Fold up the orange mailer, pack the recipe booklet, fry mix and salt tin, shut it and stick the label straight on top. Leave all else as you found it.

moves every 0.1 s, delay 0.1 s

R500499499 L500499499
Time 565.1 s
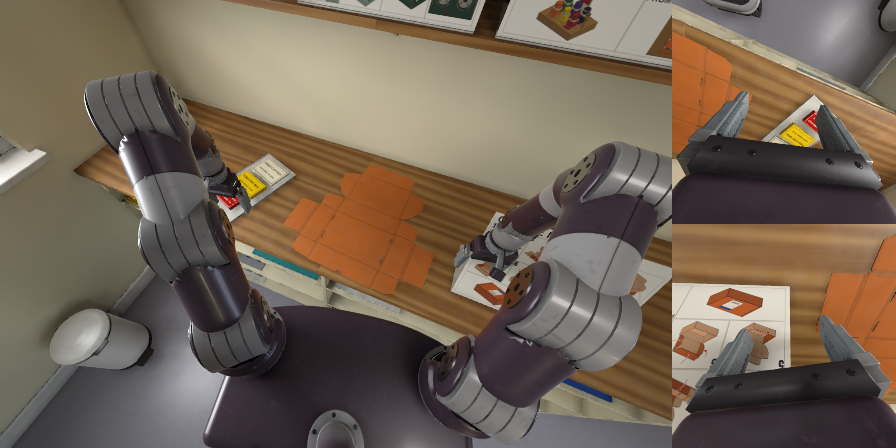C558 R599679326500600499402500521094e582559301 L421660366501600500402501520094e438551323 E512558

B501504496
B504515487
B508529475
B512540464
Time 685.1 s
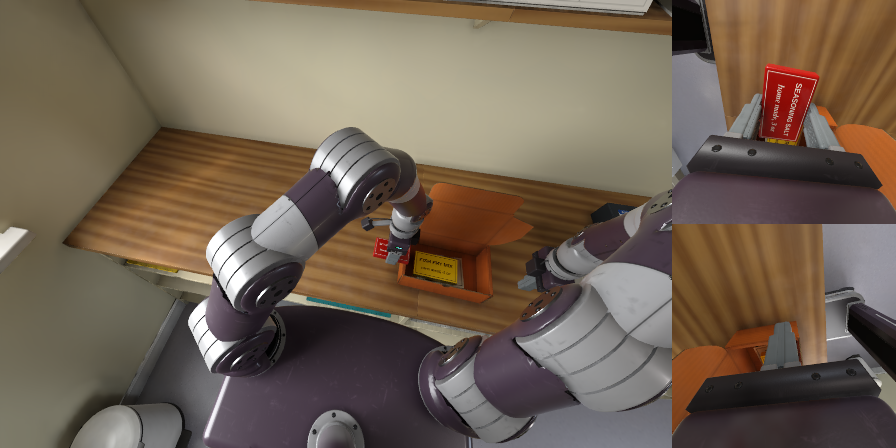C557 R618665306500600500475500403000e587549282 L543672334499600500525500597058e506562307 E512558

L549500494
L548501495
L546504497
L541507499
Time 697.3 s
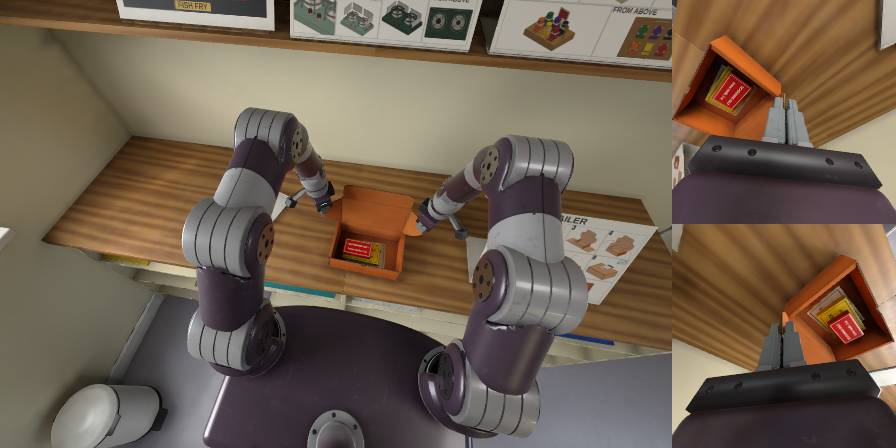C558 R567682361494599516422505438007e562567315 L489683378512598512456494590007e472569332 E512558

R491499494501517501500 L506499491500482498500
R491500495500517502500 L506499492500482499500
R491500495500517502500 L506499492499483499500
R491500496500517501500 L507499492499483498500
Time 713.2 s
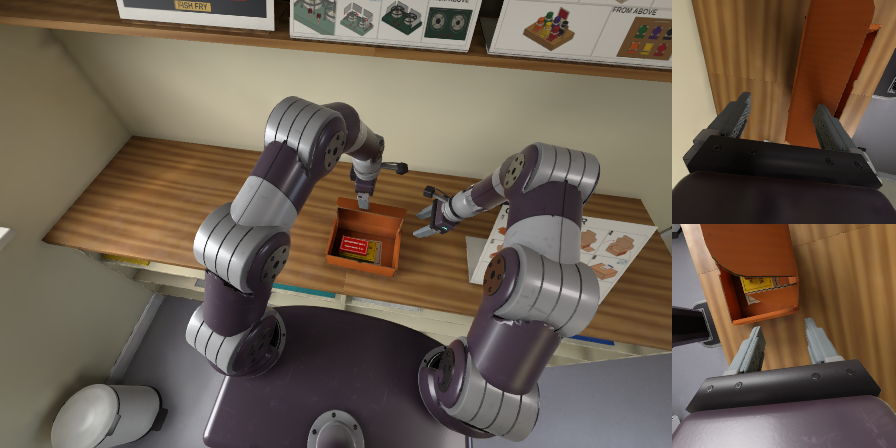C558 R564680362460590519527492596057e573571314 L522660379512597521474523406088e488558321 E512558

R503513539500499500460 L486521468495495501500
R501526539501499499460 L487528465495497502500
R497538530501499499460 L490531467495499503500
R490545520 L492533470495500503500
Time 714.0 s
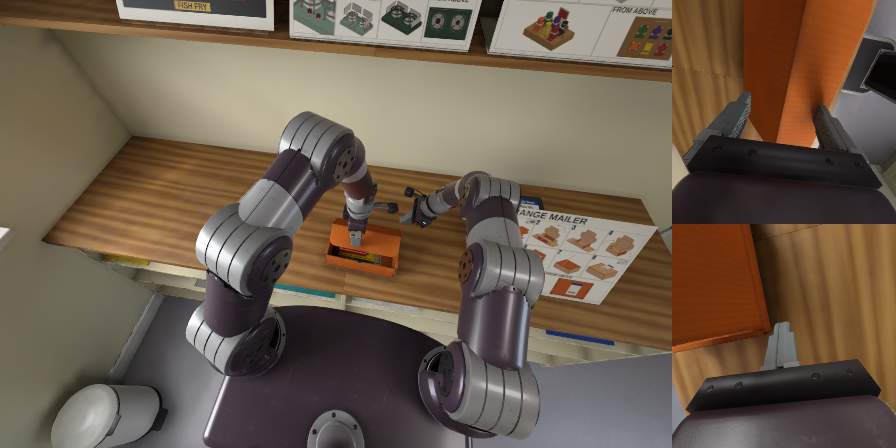C558 R555708382460590517524492597000e566604328 L515683356505600508478509403088e492566322 E512558

R448510509502500499500 L498511494498500501500
R449505509501499499500 L498509495
R453504507 L498510497499501500500
R468504499 L500514501499501501500
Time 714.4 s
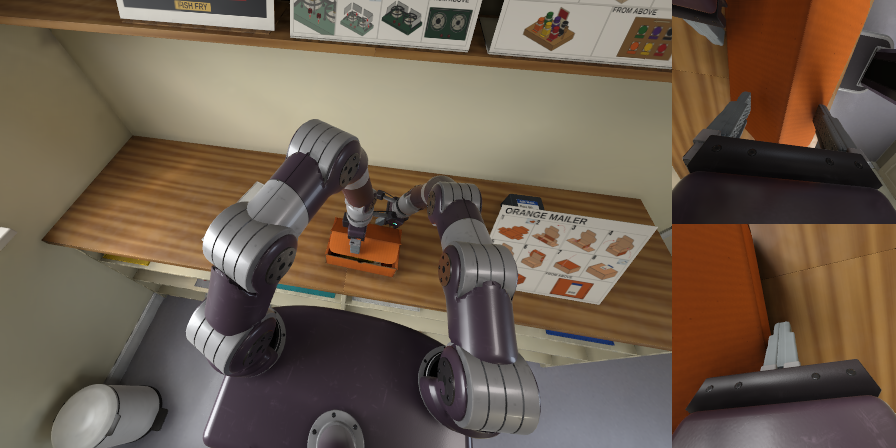C558 R534713387461591518523491597000e552609330 L515688354504600506478507403088e494570323 E512558

R484504494 L501518505499500501500
R494502494 L502518508
L503516509
R498500497 L502514506504500498500
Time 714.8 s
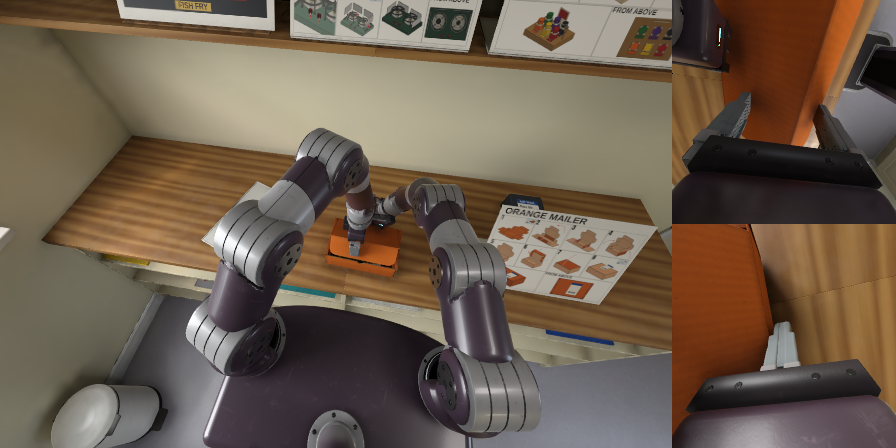C558 R528714386461590518523490597000e550609330 L515696356502600504478504403089e496577327 E512558

L501513502507500496500
L500512499510500494500
L499512496510500493500
L498510491502500498500
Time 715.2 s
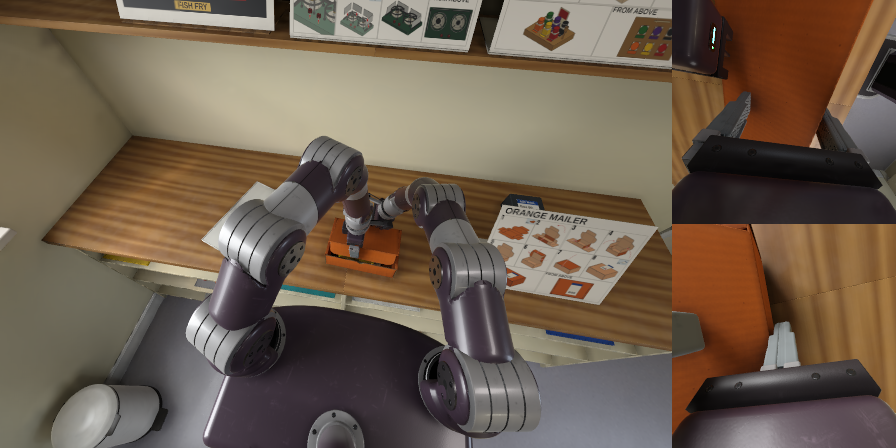C558 R528714386461590518523490597000e550609330 L516702357509599514478515404089e496581327 E512558

R501498498 L497508487493500505500
R515490500 L497508487488500508500
R528482503 L497508489487500508504
R521487501 L499505495487500506500
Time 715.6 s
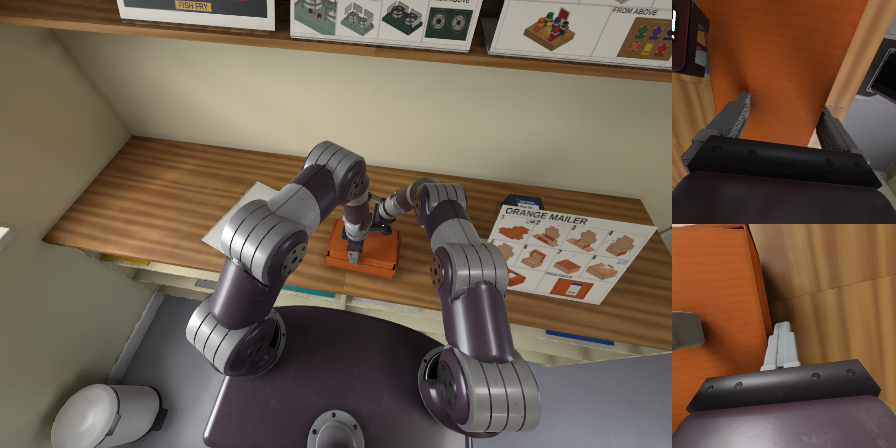C558 R532711386461590518523490597000e554606330 L515705354503600505478506403089e498584328 E512558

L500501501487500504500
L500501502491500502500
R499499500 L499503500
L499503499
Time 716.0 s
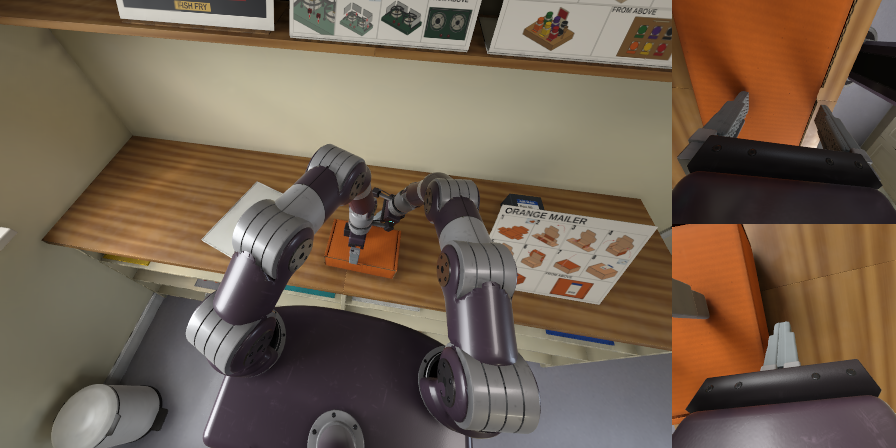C558 R536709386461590518523490597000e555605330 L515706354498600490478490403093e498587331 E512558

hold
hold
hold
hold
hold
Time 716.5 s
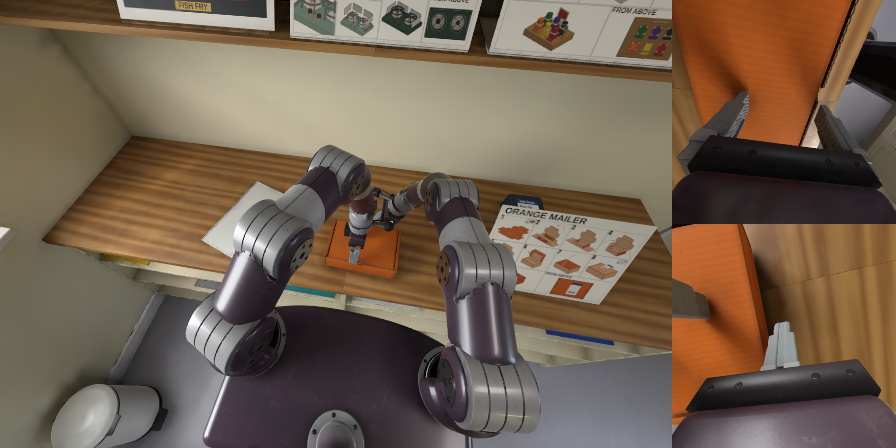C558 R536709387461590518523490597000e555605330 L515706354498600491478491403094e498587332 E512558

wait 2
E492499
E468498
E435495
E404493
E384491
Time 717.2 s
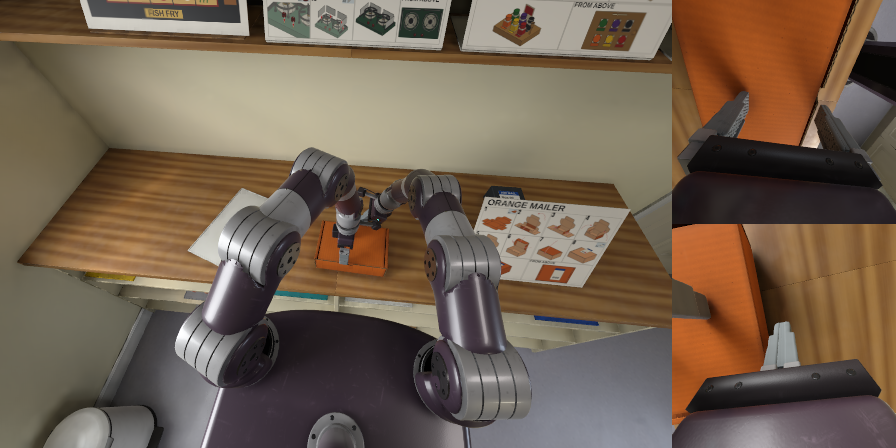C557 R509709391459590511506490599000e538605338 L494706355499600491495491401094e481588330 E502557

E381491
E396492
E426495
hold
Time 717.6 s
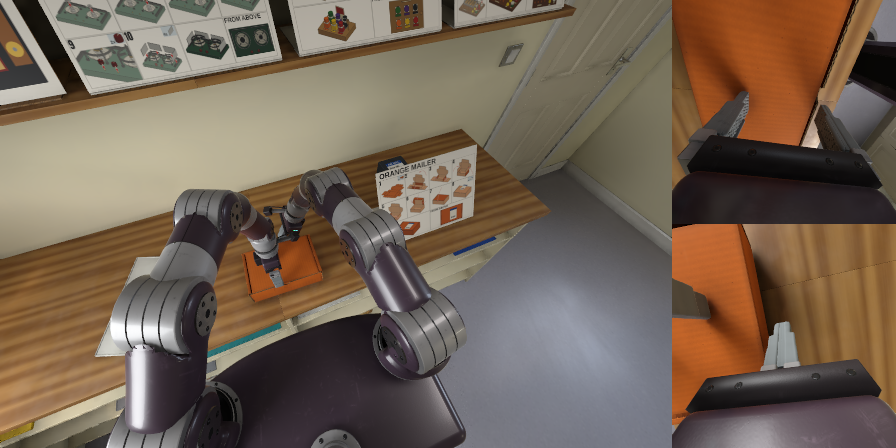C555 R433710377458590491458490590000e483606344 L437707338504600492542491410094e437588310 E474555

hold
hold
hold
hold
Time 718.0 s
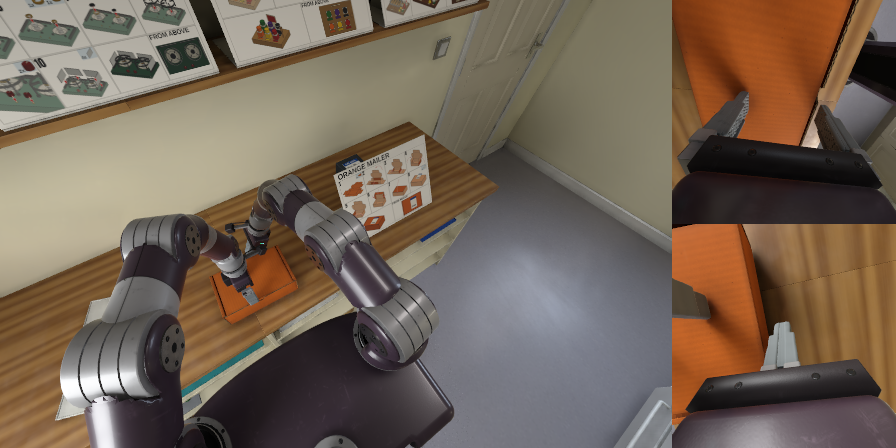C554 R420710370459590487450490586000e473606342 L427707332504600492551491414094e430588304 E468554

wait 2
R503489504 L499488498500500500500
R506479508501499500500 L498474496501500501500
R514481507504494497500 L495463490503500502500
R521489505507488493500 L491458481504500502460
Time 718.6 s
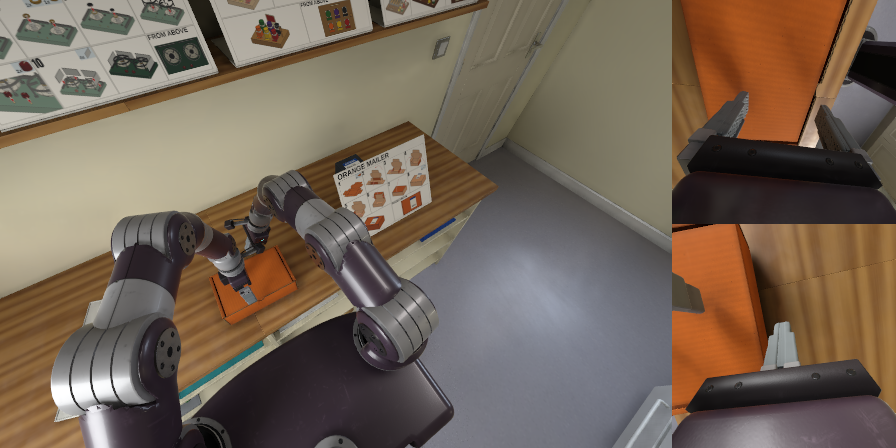C554 R422705372460591487448489585000e475600342 L427700330503600494551493414094e431579299 E468554

R523491505509486491500 L487458476504499502460
R523492507509486491500 L485459474503499503460
R522492511510486492500 L485460474503500503460
R521491514511486492500 L485460475503500503460e498466464
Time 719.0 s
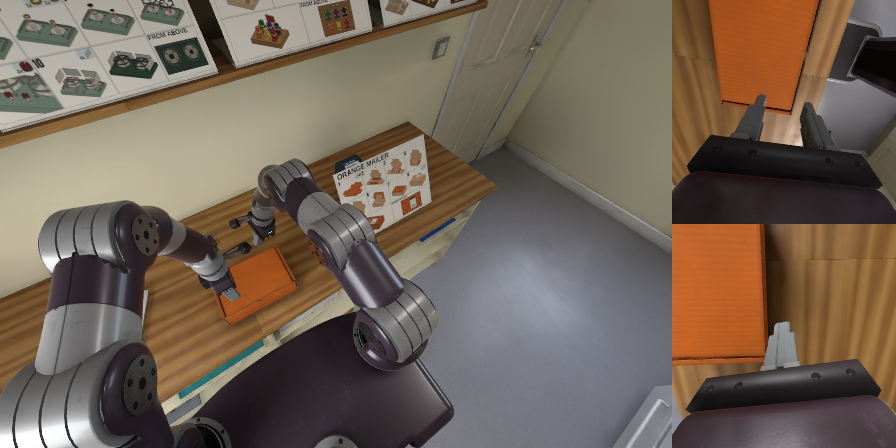C554 R432701376473596493431486571000e476594343 L421682321499600501551502414035e429560287 E468554

R519489515512486493500 L485460474503500503480e500468462
R515487517512487494500 L485460473503499503500e501470460
R512487519513487495500 L486460473503499502500
R509487520514487496500 L486460474503500502500
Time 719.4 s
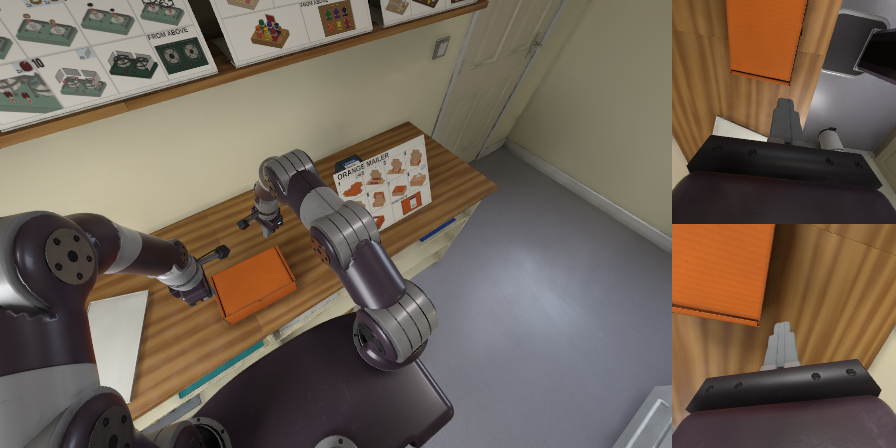C554 R439696383483598505416482552000e478588342 L414664310495600508552509415000e429546268 E468554

R504485521514488498500 L485459474503500503500
R499483522515489500500 L485459474503499503500
R492481524516490503500e501496498 L485460474503499503500e511478461
R486480525516492505500 L486463475502499503500
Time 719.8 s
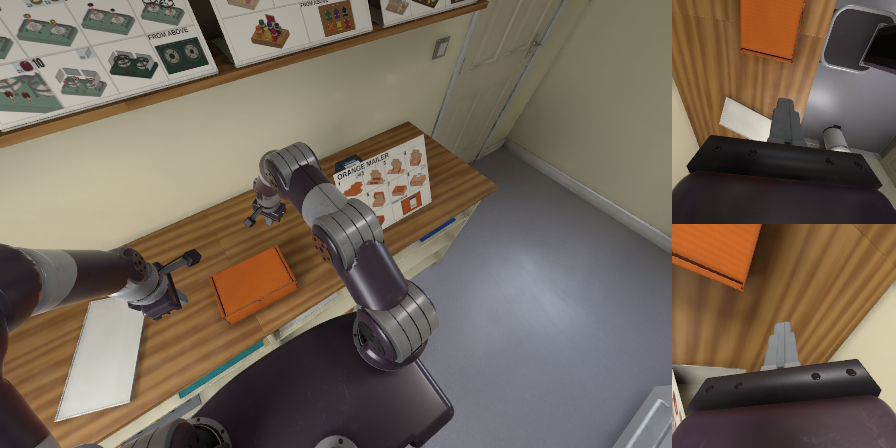C554 R440690393481595523409474531000e479584341 L408646300492599515552517416000e434536248 E468554

R484479525516494507500 L492477485501500502500
R482479525516494508500 L498492495
R483477525517495508500 L500499499
R483475524517495508500
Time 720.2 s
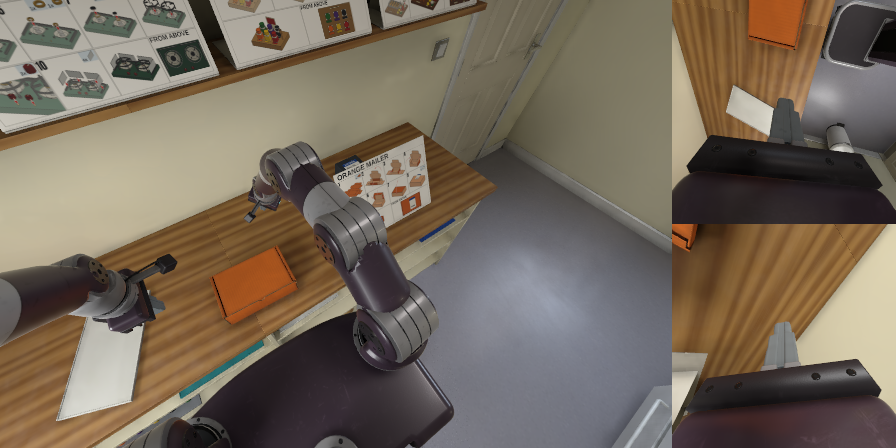C554 R432682405469585543410460514000e479584341 L405639295490598517551520417000e436535243 E468554

R483474521517495508500
R484472518517494508500
R486471516517494507500
R487472515517494505500
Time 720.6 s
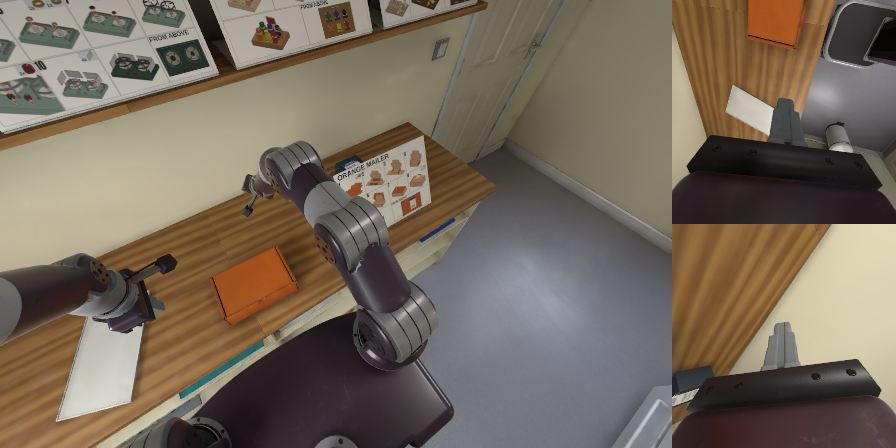C554 R425670414455568559415448494000e480583340 L405640295490598516551519416000e436534242 E468554

R487474513517493503500
R488476509517492502500
R488478506517491500500
R488480503516490498500
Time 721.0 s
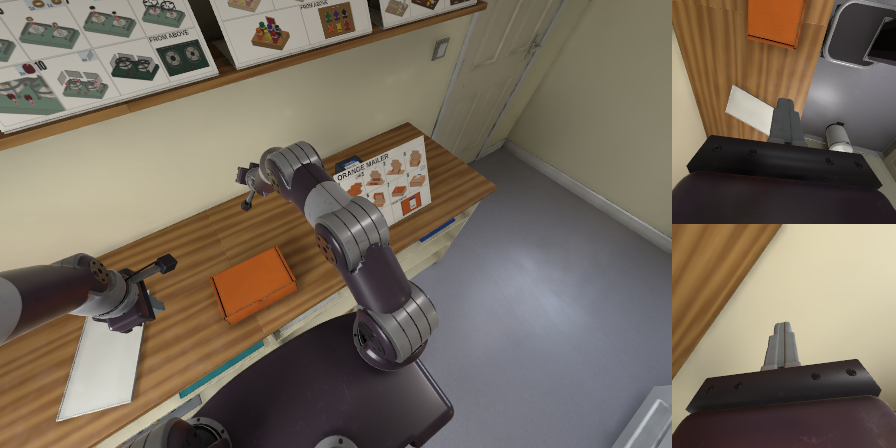C554 R419660420446549568418450471000e480583339 L405640295490598516551519416000e436535242 E468554

R488482500515490497500
R488483498515489497500
R487485496514489496500
R487486495514489495500
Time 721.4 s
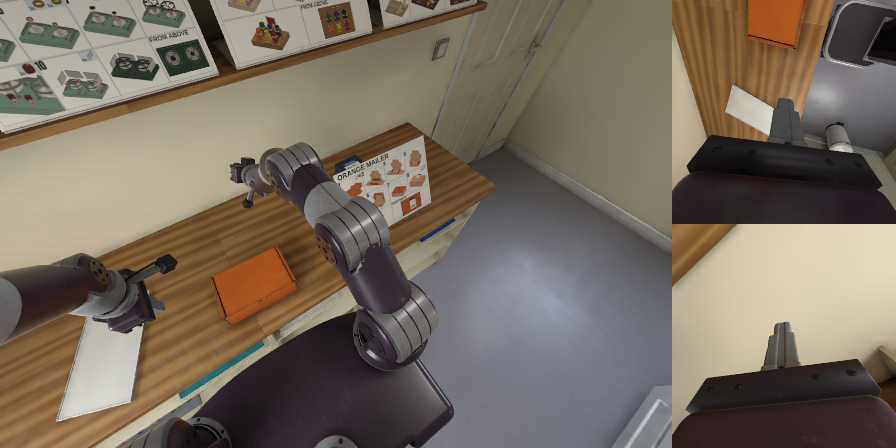C554 R413652420437537568423463448000e480584339 L405640295490598516551519416000e436535242 E468554

R487487494514489495500
R487488492514489496530
R488489491514488496500
R488490490514488495500
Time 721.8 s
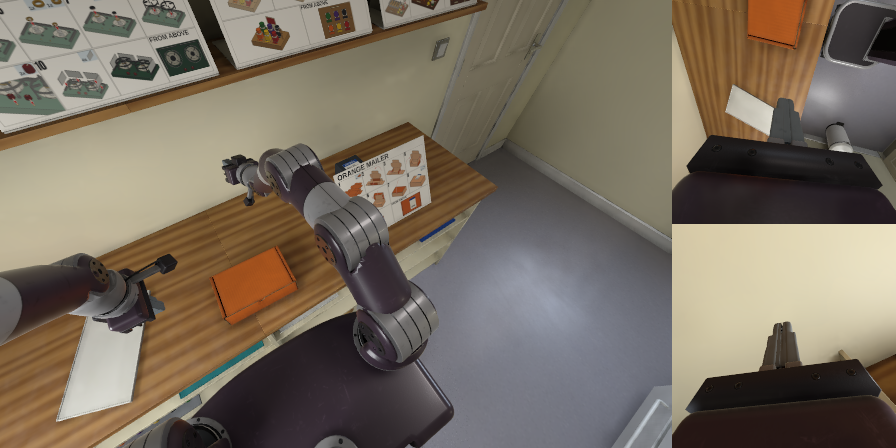C554 R407647417428528563432482429029e480585339 L405640295490598516551519416000e436535242 E468554

R488491489513489495500
R488491488513489495500
R489492487514489495500
R489493486514488496500
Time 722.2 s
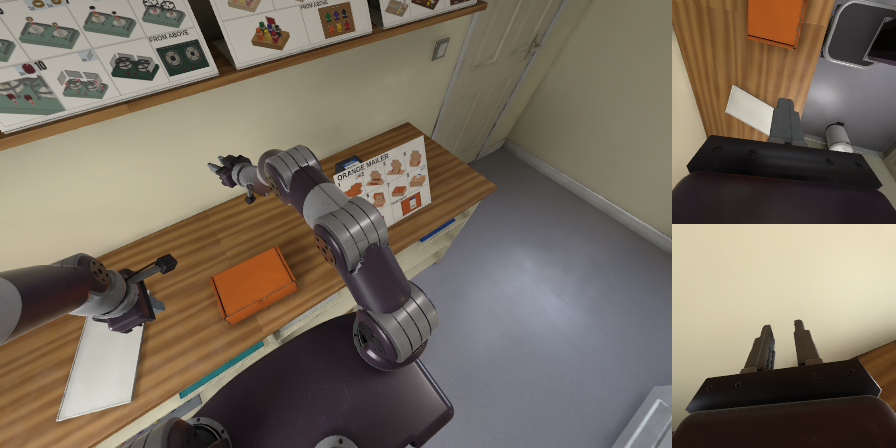C554 R401643413419522555445504417030e479585339 L405640295490598516551519416000e436535242 E468554

R489494485514488496500
R490495485514488496500
R491496483513488497500
R492496482513488497500
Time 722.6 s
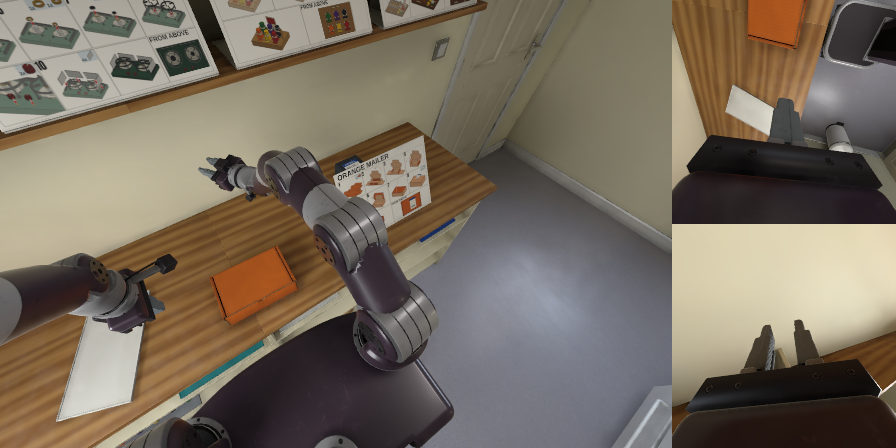C554 R396641406411517543462526411030e479586339 L405640295490598516551519416000e436535242 E468554

R492497481514488497500
R492497480514488498500
R493497479514488498500
R494497479514488499500
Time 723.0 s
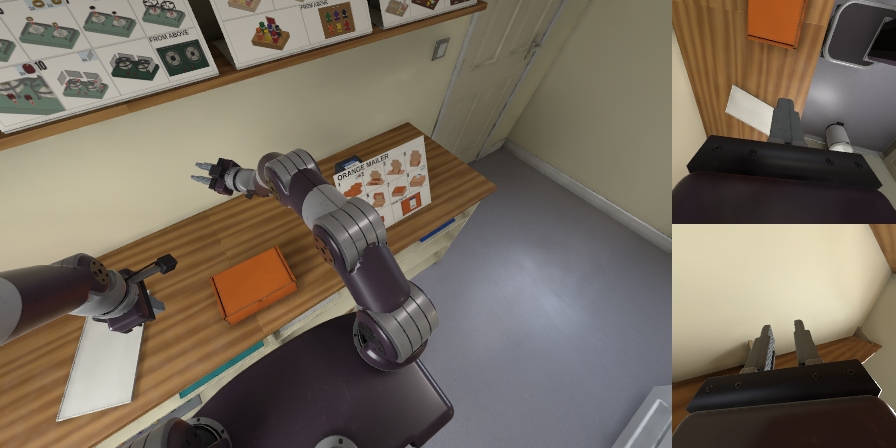C554 R392641398405513530479546414030e478588339 L405640295490598516551519416000e436535242 E468554

R495496479514488500500
R496496478514488500500
R496495478514488501500
R496495478514488501500
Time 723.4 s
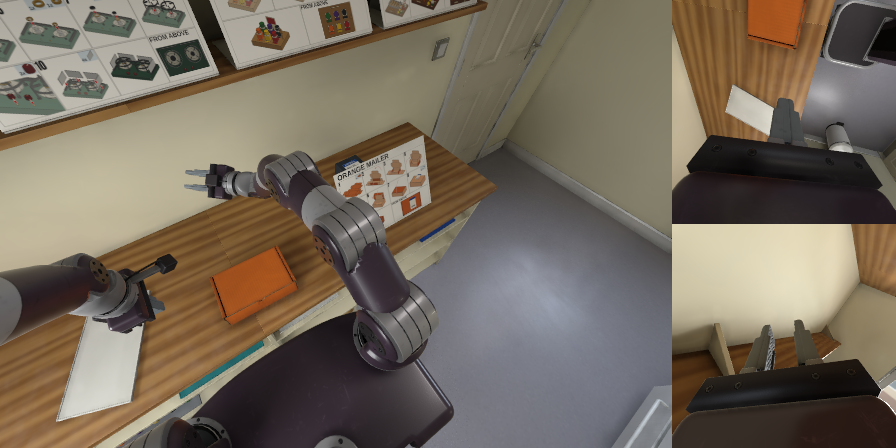C554 R390640389401509514495564423030e478589339 L405640295490598516551519416000e436535242 E468554

R497494478514488501500
R498493479514488502500
R499493479514488503500
R500494479514488504500
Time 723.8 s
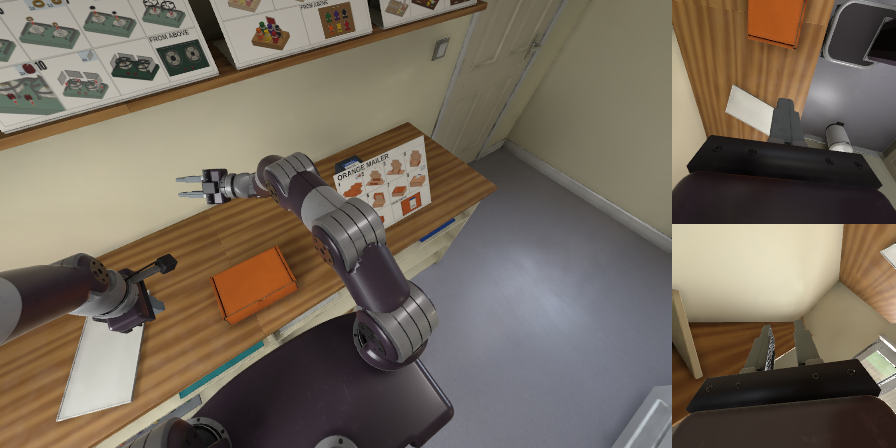C554 R388637380400506498506579439030e478589339 L405640295490598516551519416000e436535242 E468554

R500494479514488504500
R501493479514488504500
R502493479514488504500
R503494480514488505500
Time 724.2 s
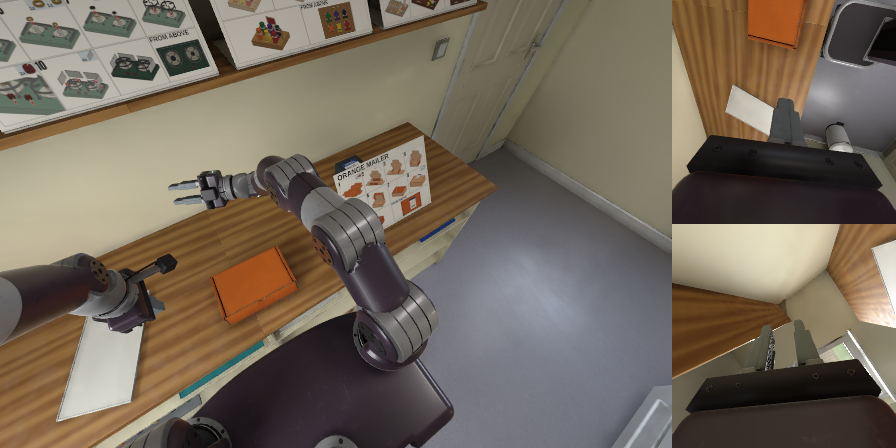C554 R388635370402503480510591460030e478590339 L405640295490598516551519416000e436535242 E468554

R505494480513488506500
R506494480513488506500
R506494480513488506500
R507494480513488507500
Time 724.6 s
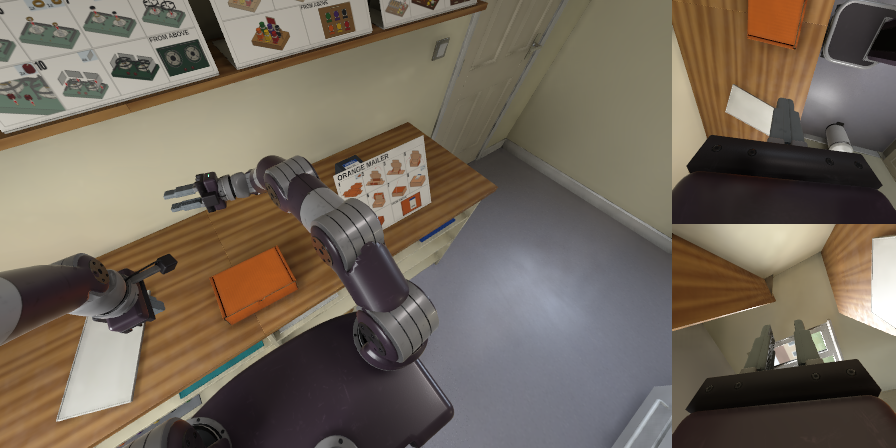C554 R389633362407501463508598481030e478592340 L405640295490598516551519416000e436535242 E468554

R508495481513488507500
R509496482511489506500
R506497489507493504500
hold
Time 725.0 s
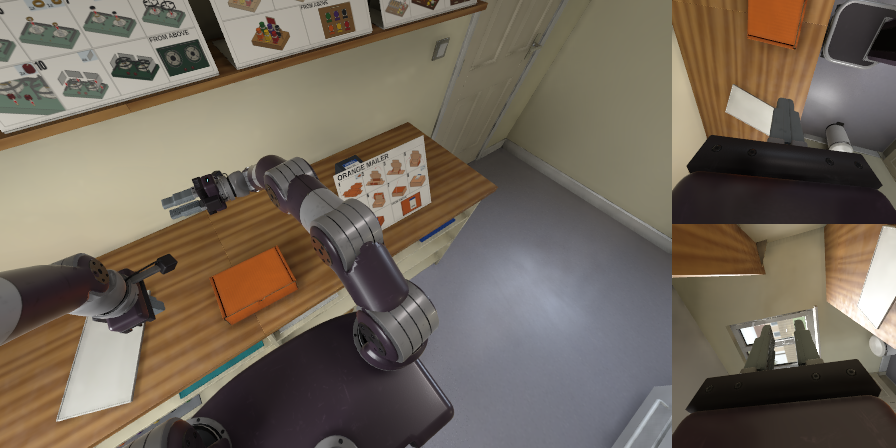C554 R392631354414500448500600500030e477592340 L405640295490598516551519416000e436535242 E468554

hold
R501499499
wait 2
R502499498
hold
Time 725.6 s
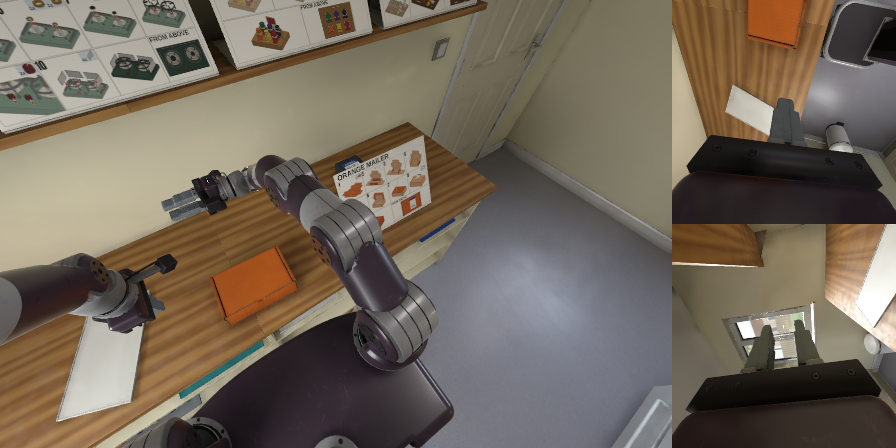C554 R393631354415500448500600501030e477592340 L405640295490598516551519416000e436535242 E468554

hold
hold
B500499500
B500495500
B501489500
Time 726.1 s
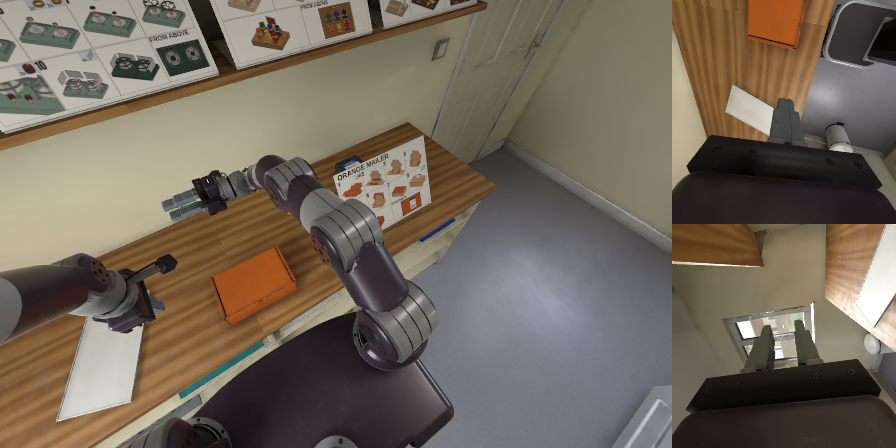C554 R393631354415500448500600501030e478592340 L405640295490598517551519416000e437535243 E468554

B502483501
B503477501
B503472501
B503467501
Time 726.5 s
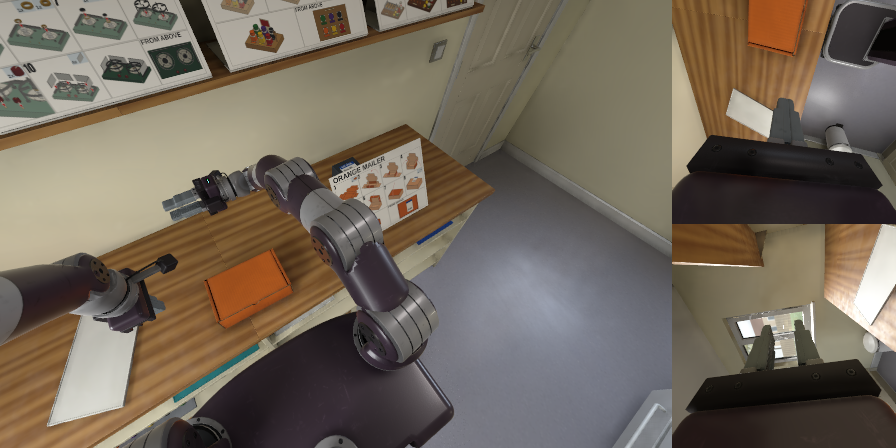C554 R393631354415500448500600501030e479593341 L405640295490598517551519416000e438535244 E468554

B503462501
L502498499 B504457501
B505453501
B505449501
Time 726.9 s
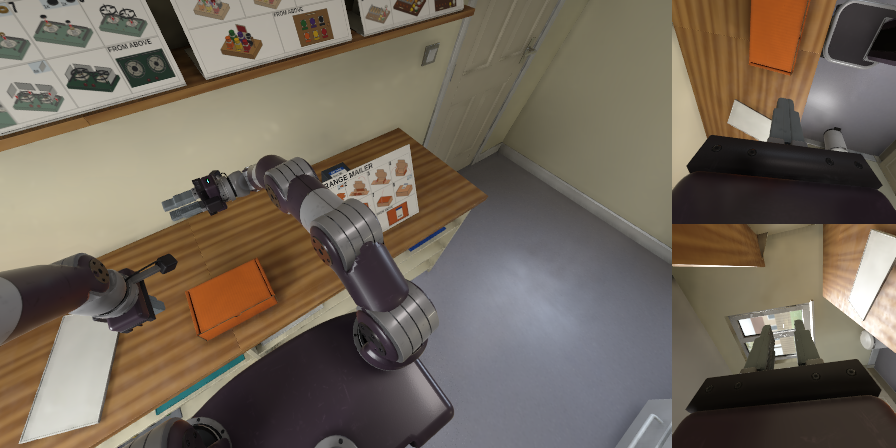C554 R393631354415500448500600501030e480592342 L405639295490598517551519416000e439534245 E468554

R502499501 B506445501
B506441502
B506438502
B506435502
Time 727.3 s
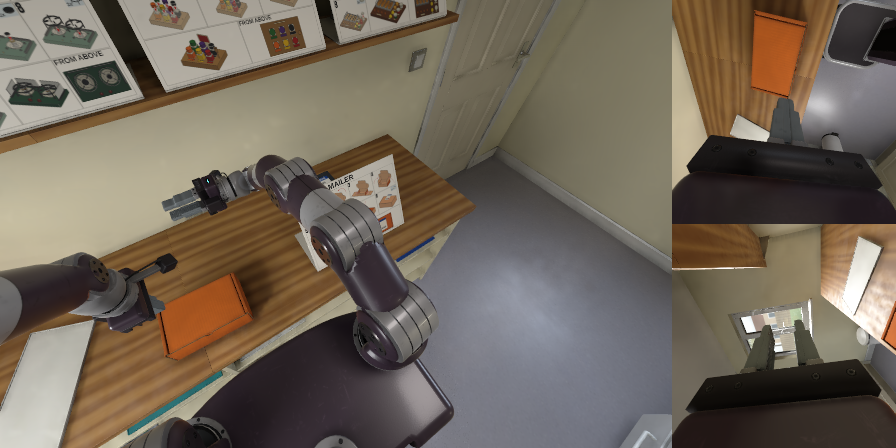C554 R393631354415500448500600500030e481592342 L405640295490598516551519416000e440534245 E468554

B507433502
B507431502
B507429502
B507429502
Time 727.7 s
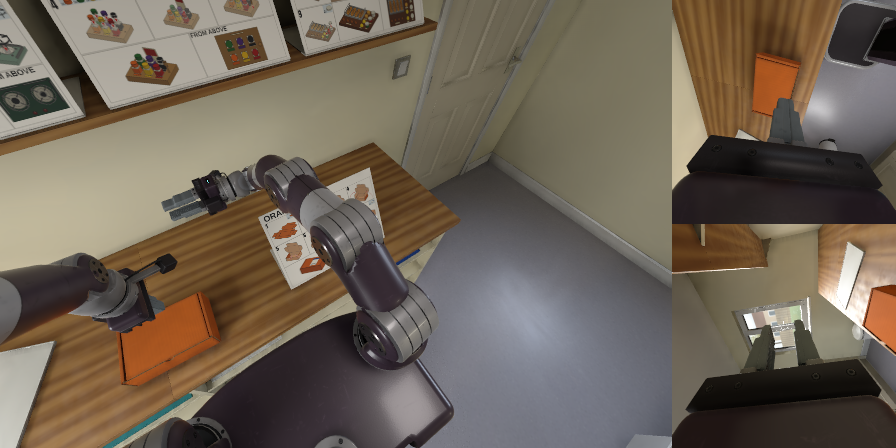C554 R393631354415500448500600500030e481592342 L405639295490598516551519416000e440534245 E468554

B507429502
B507428502
B507428502
B507430502
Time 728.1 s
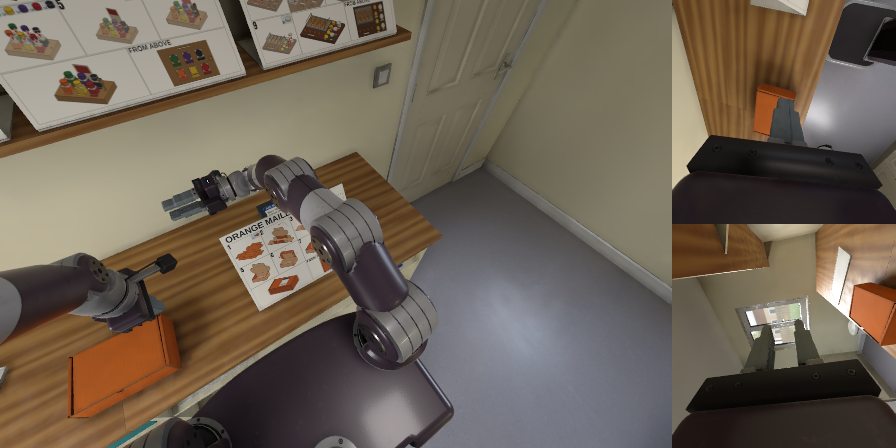C554 R393631354415500448500600500030e481592342 L405639295490598516551519416000e440534245 E468554

B507431502
B507433501
B507435501
B506437502
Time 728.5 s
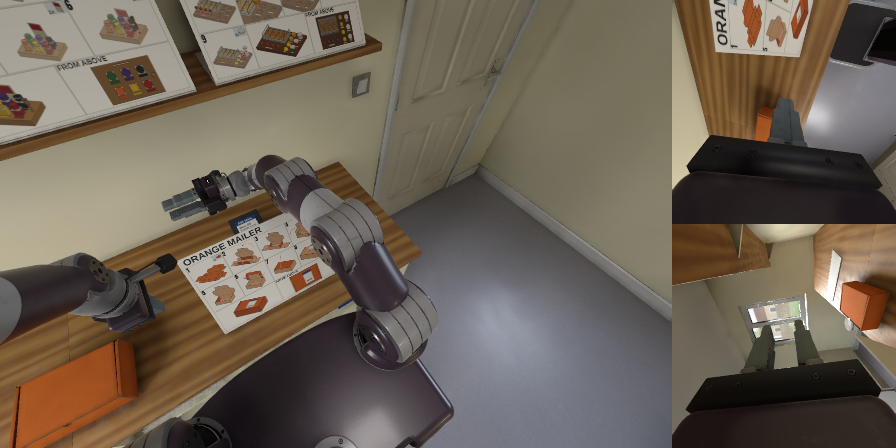C554 R393631354415500448500600500030e480592342 L405639295490598516551519416000e439534244 E468554

B506440502
B506444502
B505448501
B505452501
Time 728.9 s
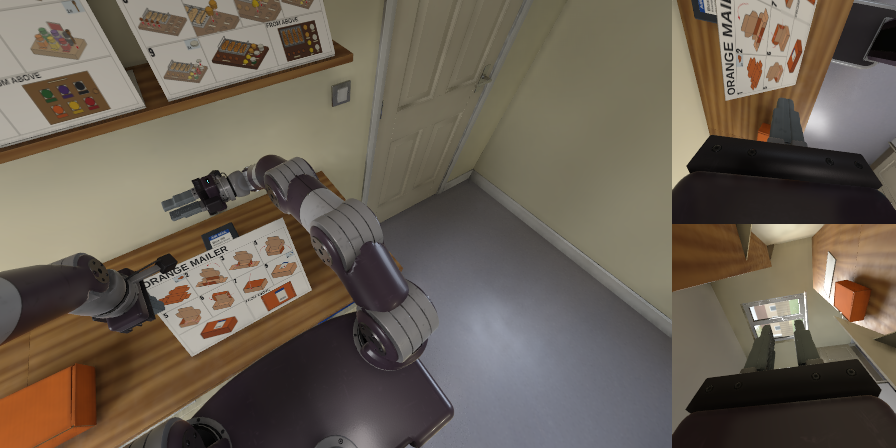C554 R393631354415500448500600500030e479592341 L404639295490598516551519416000e438534244 E468554

B504457501
B504461501
B504466501
B503472501
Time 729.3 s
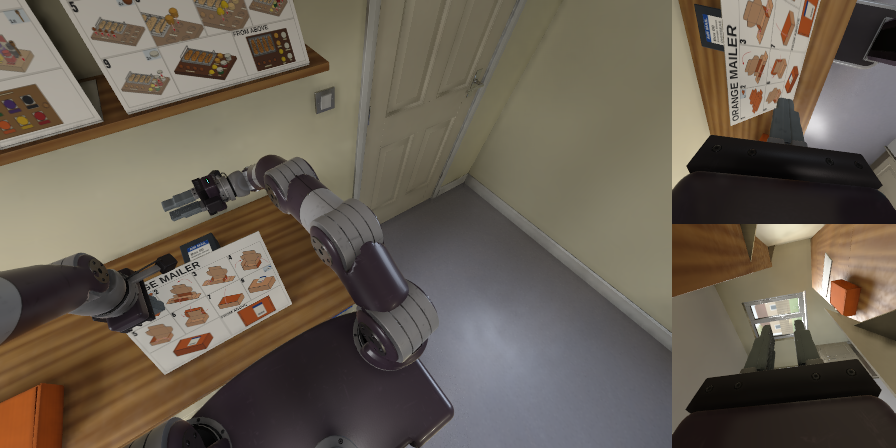C554 R393631354415500448500600500030e478592340 L405639295490598516551519416000e437534243 E468554

B502477501
B502482501
B501488500
B500494500
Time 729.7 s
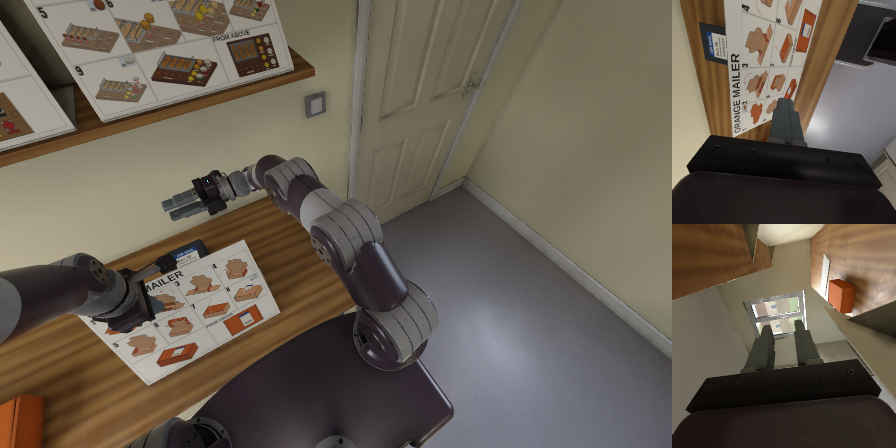C554 R393631354415500448500600500030e477592339 L404639295490598516551519416000e436534242 E468554

hold
hold
hold
hold
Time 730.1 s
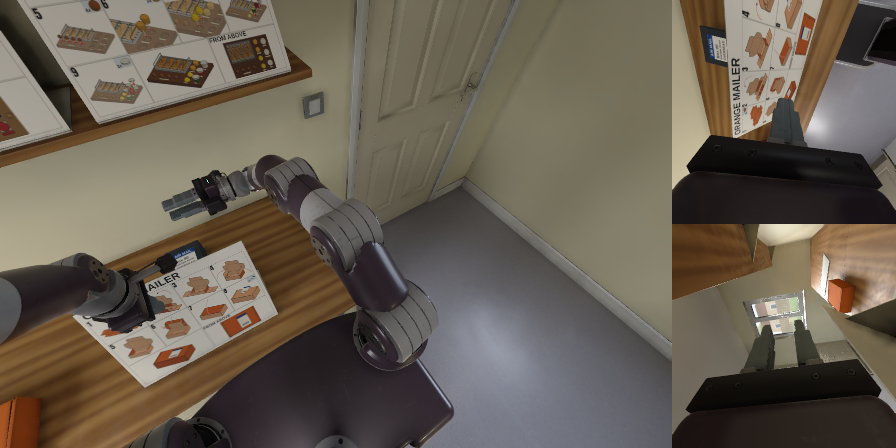C554 R393631354415500448500600501030e477592340 L405639295490598516551519416000e437534243 E468554

hold
hold
hold
hold
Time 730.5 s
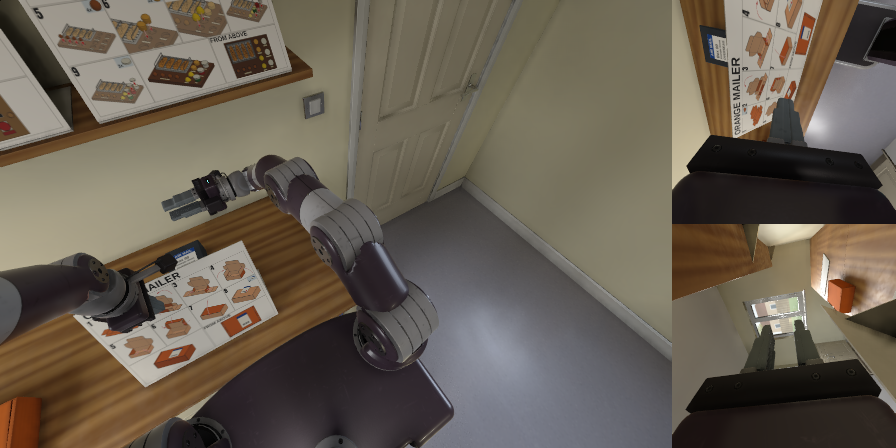C554 R393631354415500448500600500030e477592340 L405639295490598516551519416000e436534242 E468554

hold
R501501499 L501502499
R501506499e500508500 L501506499e499507501
R501511499e500513500 L501510499e500513500
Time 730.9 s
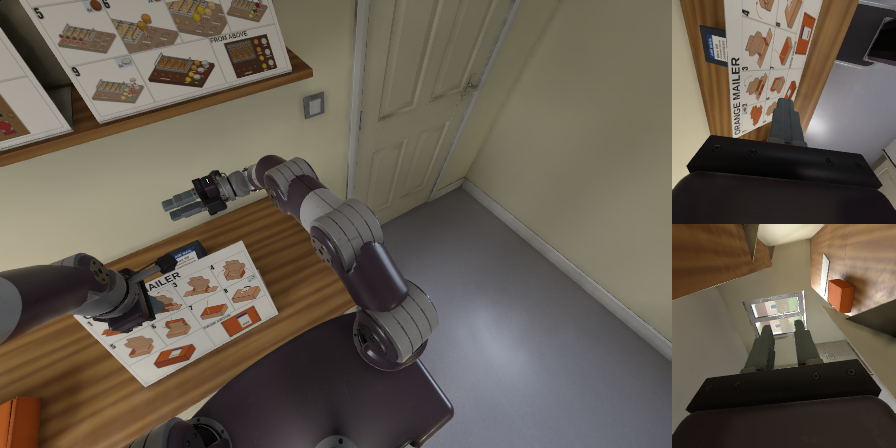C554 R393632354415500448500600500030e477594340 L405640295490598516551519416000e436535243 E468554

R501514499e500517500 L501514500e500517499
R501517499e500520501 L501518500e499519501
R501522499e499523501 L501523499e498521503
R501524500e499525501 L501525499e497522504
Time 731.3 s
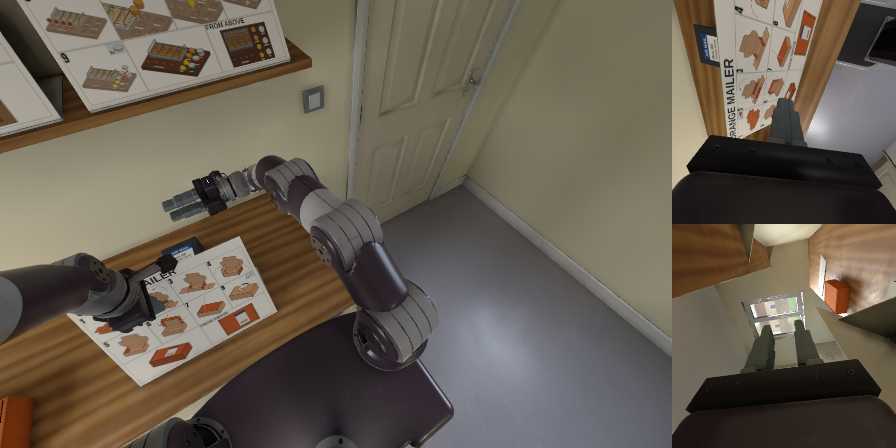C554 R393632354415500448500600500030e477594340 L405640295490598516551519416000e436536243 E468554

R501522500e500523501 L501522499e499521502
R501519499e500520500 L501519499e500520500
R501518498e500520500 L501518499e500520500
R501519499e500521500 L501519499e500520500
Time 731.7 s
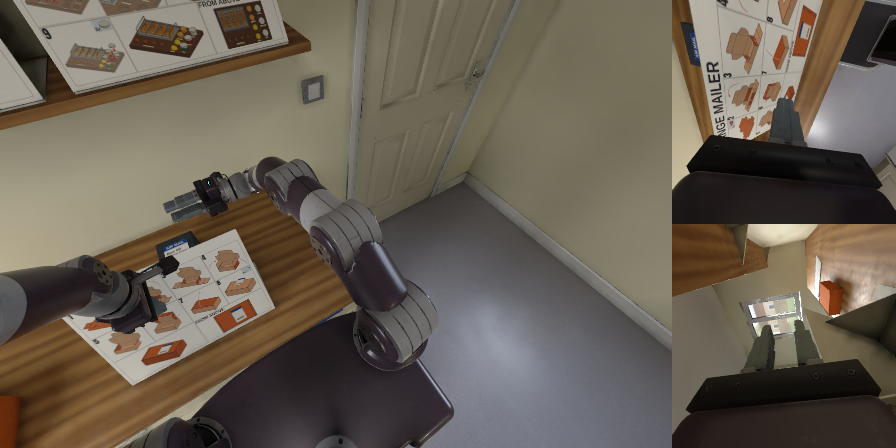C554 R393633354415500448500600500030e477595340 L405641295490598516551519416000e436536243 E468554

R501519499e500521501 L501520499e499521501
R501520499e500522500 L500520499e499521501
R501519499e500521500 L500519499e500521500
R501519500e500521501 L501519499e500521500
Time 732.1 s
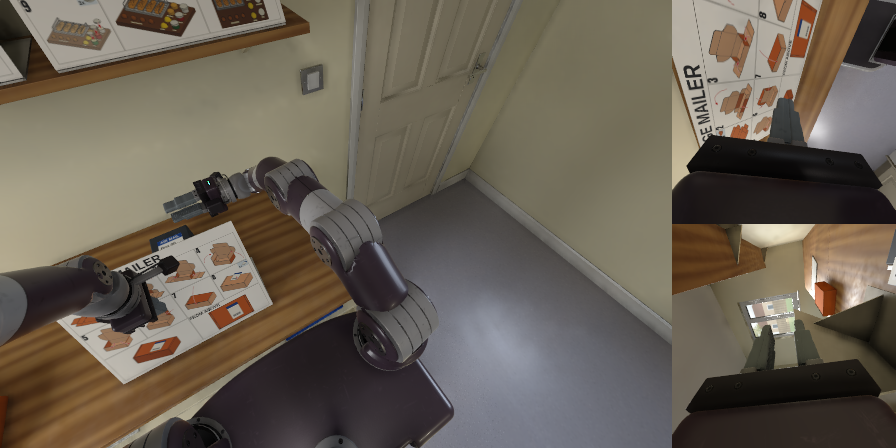C554 R393633354415500448500600500030e477595340 L405641295490598516551519416000e436536243 E468554

R501520499e500522501 L501520499e499521501
R501519499e500521500 L501520499e500521501
R500519499e500521500 L501520499e500521501
R501520499e500521500 L501520500e500520501
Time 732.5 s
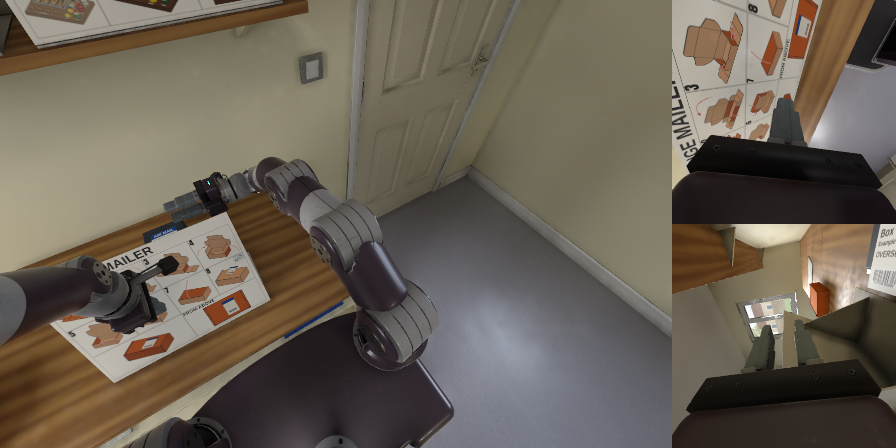C554 R393633354415500448500600500030e477595340 L405641295490598516551519416000e436536243 E468554

R501520499e500521500 L501520500e499520501
R501519500e500521500 L501519499e500520500
R501518499e500521500 L501518499e500520500
R501519499e500521500 L501519499e500520501
